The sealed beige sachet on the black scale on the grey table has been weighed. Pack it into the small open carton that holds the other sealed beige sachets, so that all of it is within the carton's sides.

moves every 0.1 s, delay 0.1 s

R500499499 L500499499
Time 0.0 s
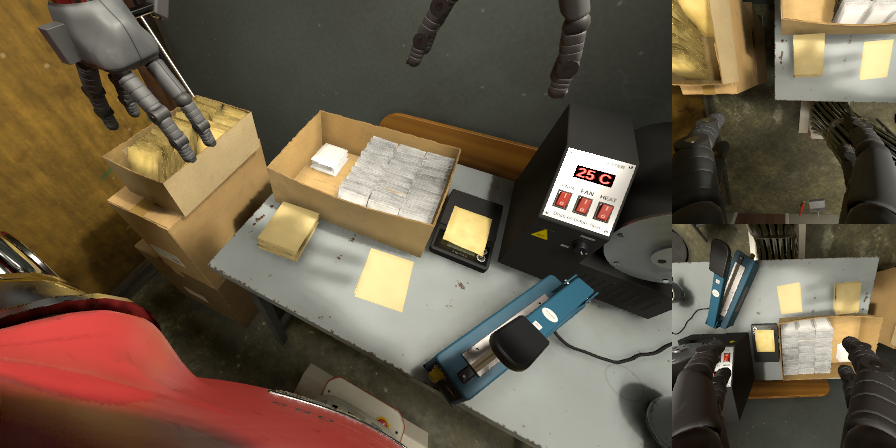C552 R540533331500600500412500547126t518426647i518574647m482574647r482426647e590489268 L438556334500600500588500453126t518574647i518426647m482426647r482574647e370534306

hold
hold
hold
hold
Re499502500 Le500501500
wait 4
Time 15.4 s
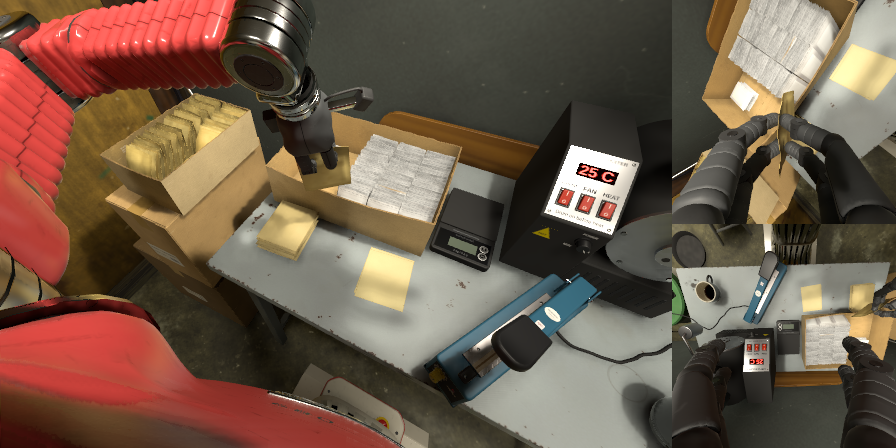C552 R566511317500600500412500547126t518426647i518574647m482574647r482426647e604480249 L490576347514589543516540410000t519502646i518489651m482493649r482509649e403539337

L450498524500486496500m500513494
L449497525500486497500
L449497525500485497500
L450498524500485497500
L450498524500485496500
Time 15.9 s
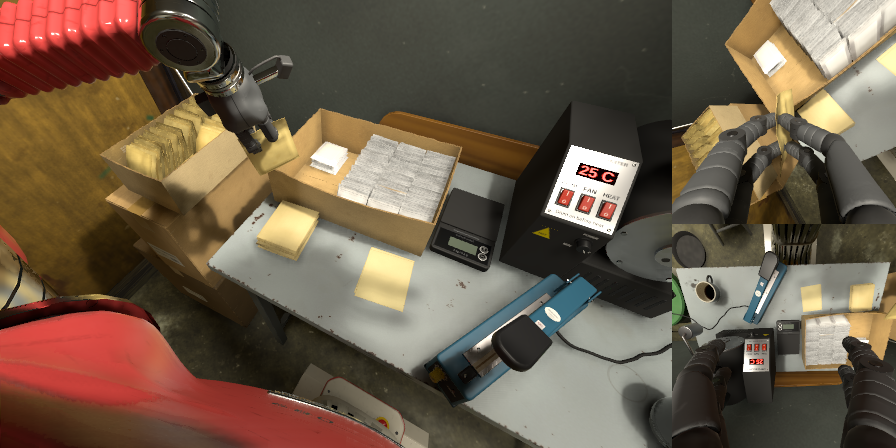C552 R566511317500600500412500547126t518426647i518574647m482574647r482426647e604480249 L463576360508589545542538418000t520501646i518488651m482494649r482510649e379536318

L449497525500485496500
L449497524500486497500
L450498524500486497500
L450497525500486496500
L449497525500485496500t499500501e491497482
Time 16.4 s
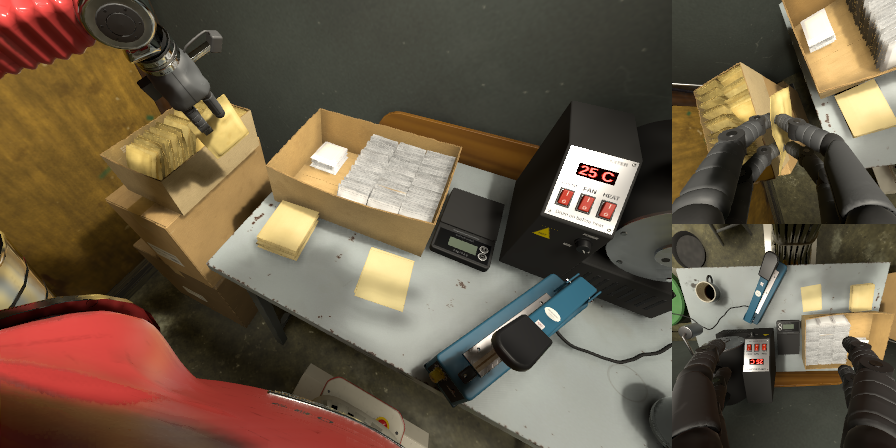C552 R566511317500600500412500547126t518426647i518574647m482574647r482426647e604480249 L436575373502589546565534432000t520498644i518486652m482494649r482509649e368532301

L450498524500485497500e494499487
L451498524500485497500e496499491
L455497522500487497500e497500494
L459497520500488497500
L470498514500491498500
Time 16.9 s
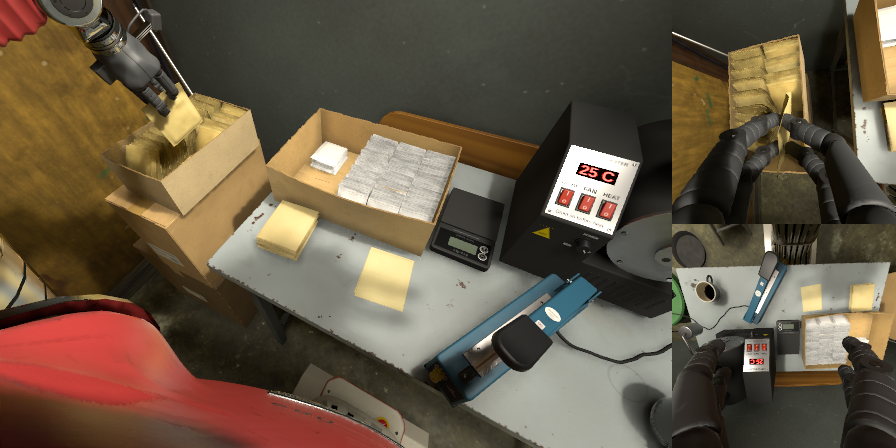C552 R566511317500600500412500547126t518426647i518574647m482574647r482426647e604480249 L410575386496589545583528452000t519502646i518490650m482493649r482509649e364531294

L482499508500495499500
L491498504501497500500
L495498502
L498498500
hold
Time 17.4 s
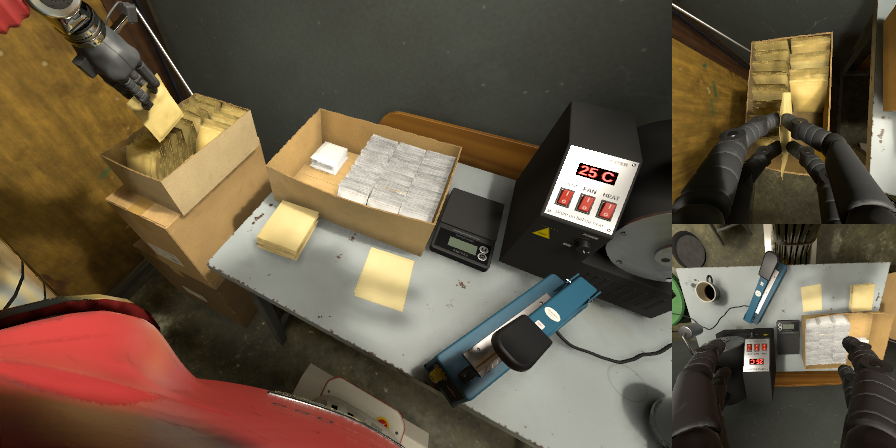C552 R566511317500600500412500547126t518426647i518574647m482574647r482426647e604480249 L400574391494589544588526460000t519503647i518489650m482494649r482511649e364531294

hold
hold
hold
hold
L500505496498500500500
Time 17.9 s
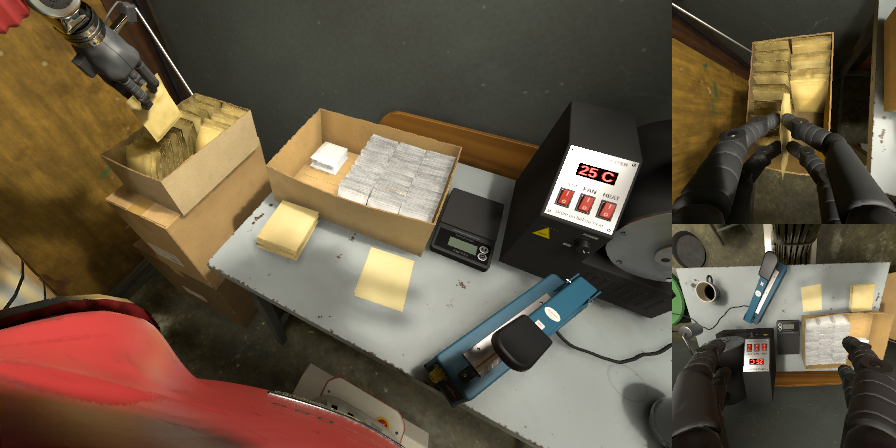C552 R566511317500600500412500547126t518426647i518574647m482574647r482426647e604480249 L400574391493589544588526460000t519503647i518490650m482494649r482511649e364531294

L499513492496499501500r500486494
L499522489494498503500
L499528489492498504500
L499533492491498504500
L498533497492497503500
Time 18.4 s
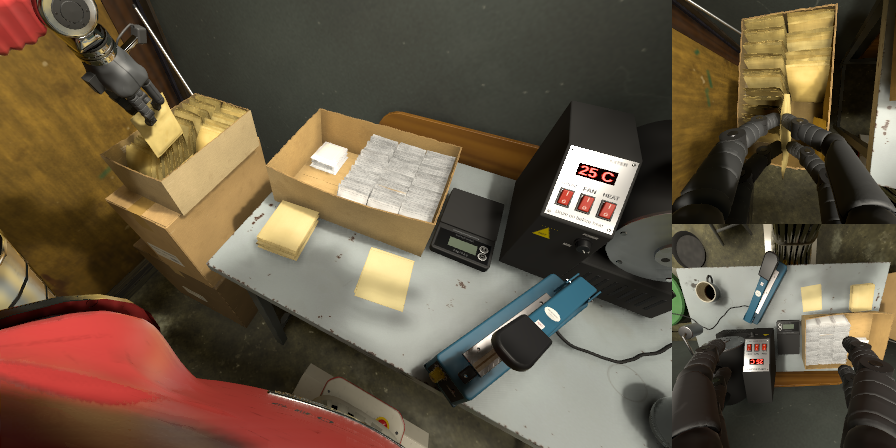C552 R566511317500600500412500547126t518426647i518574647m482574647r482426647e604480249 L399583387489593536588526460000t519503647i518489650m482494649r482511649e365531295

L498533500492497504500
L499531501492498504500
L499529500493498503500
L499526500494498502500
L500519500
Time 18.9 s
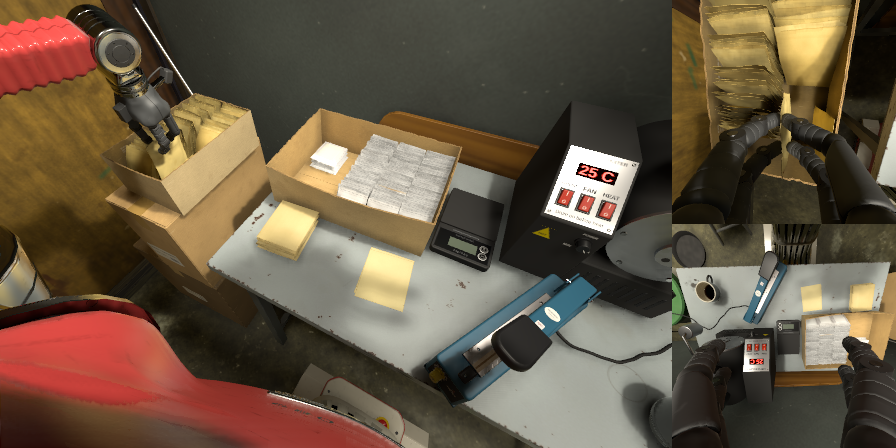C552 R566511317500600500412500547126t518426647i518574647m482574647r482426647e604480249 L398601386482596522588526460000t519503647i518489650m482494649r482511649e369534303

L501513499499500501500
L501511498
L501509499
L500505500
hold
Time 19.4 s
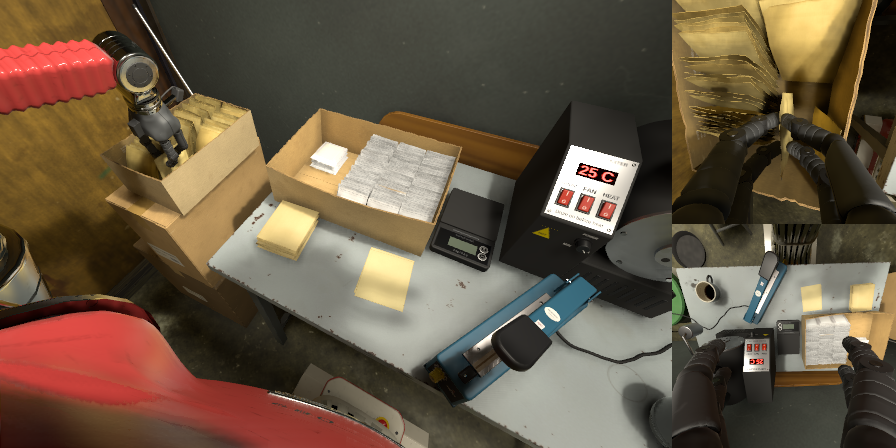C552 R566511317500600500412500547126t518426647i518574647m482574647r482426647e604480249 L399610386480596518588526460000t519503647i518489650m482494649r482511649e370536306

hold
L500498499
hold
Li500516493m500512494r500487494
Lt499502499i500509494m500505496r500493495
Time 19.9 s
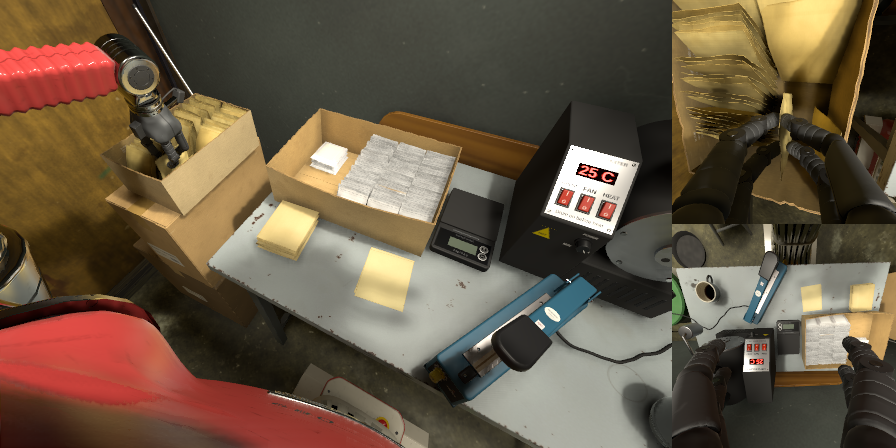C552 R566511317500600500412500547126t518426647i518574647m482574647r482426647e604480249 L399610386480596519588526460000t519502646i518489650m482494649r482511649e370536306

L500498499t499510500i500500496m500495498r500501497
L502497498t499514501i500494497m500490499r500506498
L505495497t500513501i500491498m500489499r500507499
L506495496t500507500i500493500
L507494496t500502500i500497500m500497500r500502500
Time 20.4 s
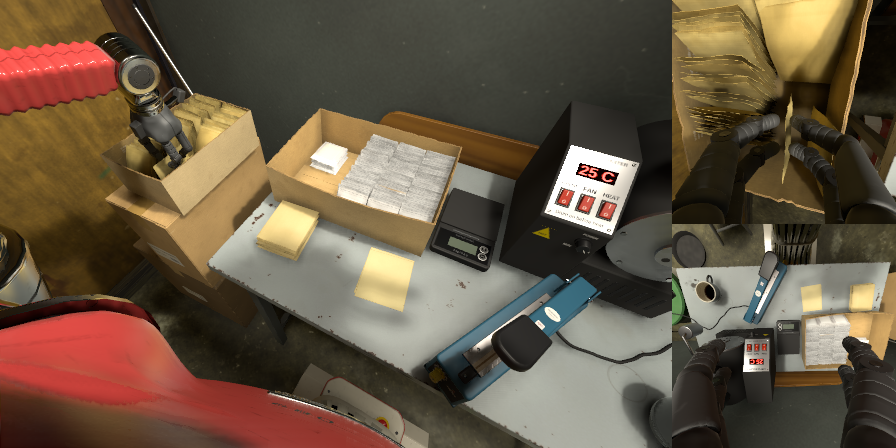C552 R566511317500600500412500547126t518426647i518574647m482574647r482426647e604480249 L400610386480596518588526460014t518515647i518486647m482486647r482515646e370536306

L507493496
L508491495r500504501
L507488495501500499500
L505483495503501498500r500506502
L501475495505502498500r500506502
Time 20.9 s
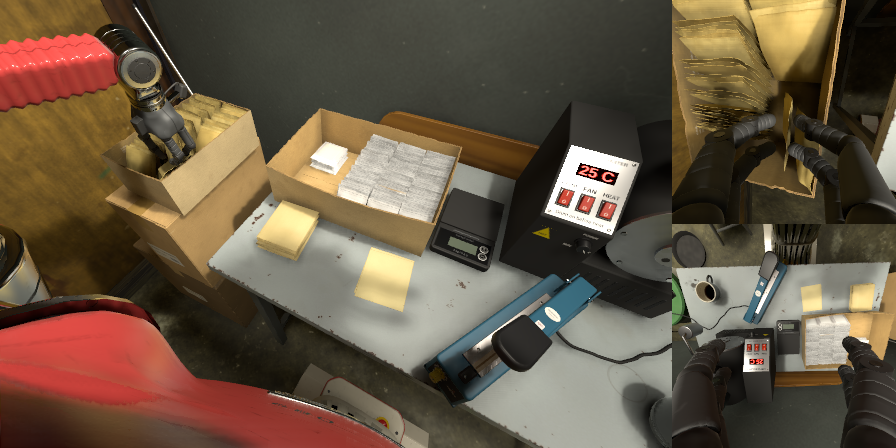C552 R566511317500600500412500547126t518426647i518574647m482574647r482426647e604480249 L403606384481596519588525460018t518517647i518483646m482483647r482514646e370535305

L497466496508502497500r500501500
L495458495510503495500e486492473
L494454494511503494500r500498499
L494456494510503495500r500499500
L496464495508502496500
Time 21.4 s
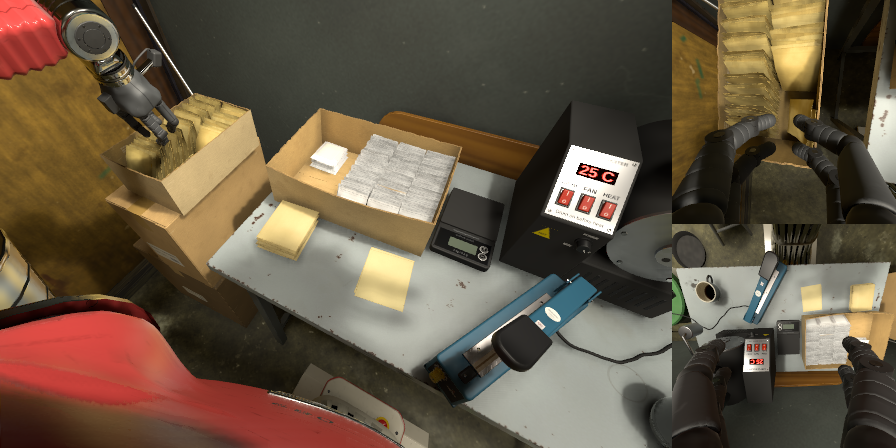C552 R566511317500600500412500547126t518426647i518574647m482574647r482426647e604480249 L402587382489593534588525460018t518517647i518483646m482483647r482518647e364531293

L497473498507502497500
L498482498504501498500
hold
L499497500
hold
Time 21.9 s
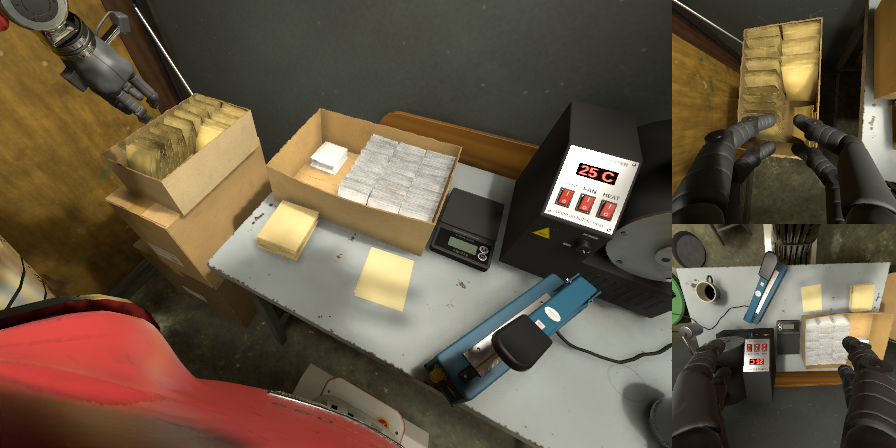C552 R566511317500600500412500547126t518426647i518574647m482574647r482426647e604480249 L401575381494590544588525460018t518517647i518483646m482483647r482517647e361529286

hold
hold
hold
L500499499
hold
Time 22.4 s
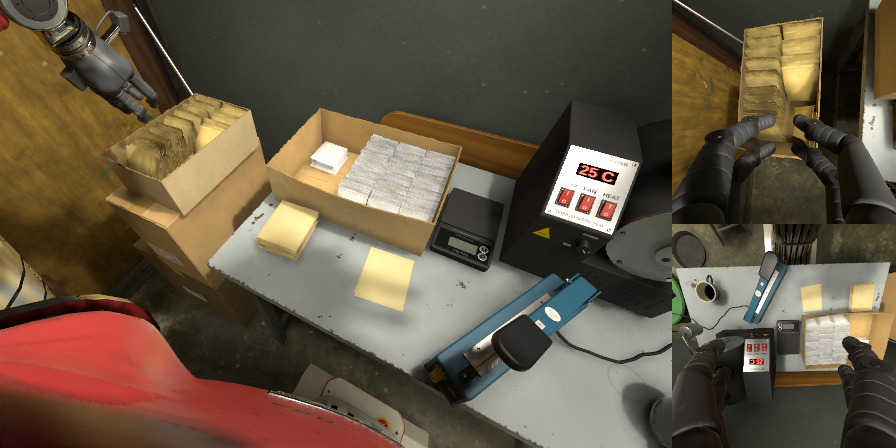C552 R566511317500600500412500547126t518426647i518574647m482574647r482426647e604480249 L401575381494590543588525460018t518517647i518483646m482483647r482517647e361529286

hold
hold
hold
